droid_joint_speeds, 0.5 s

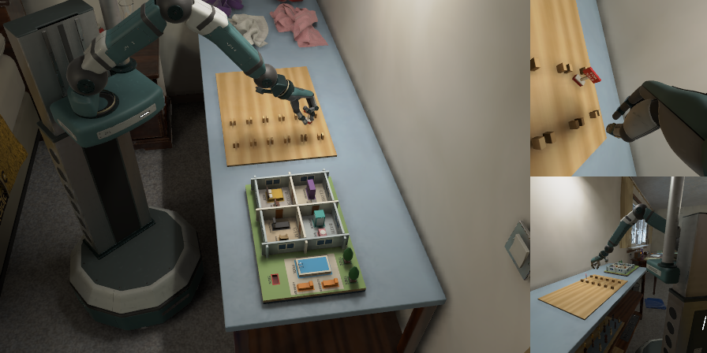R joints -56 48 94 -10 -35, 445 550 108, 43 2 -90, 13 99 8, 3, tips 15 33 124, 16 60 125, 6 43 74. Torso joints 668. Base. Camera 1306 -474 1214, -50 48 -72, 69 73 0

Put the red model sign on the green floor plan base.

[-0.26, 0.18, -0.27, 0.12, -0.32, 0.96, 0.000, 0.000, 0.000, 0.000, 0.000, 0.000, 0.000, 0.000, 0.000, 0.000, 0.000, 0.000, 0.000]
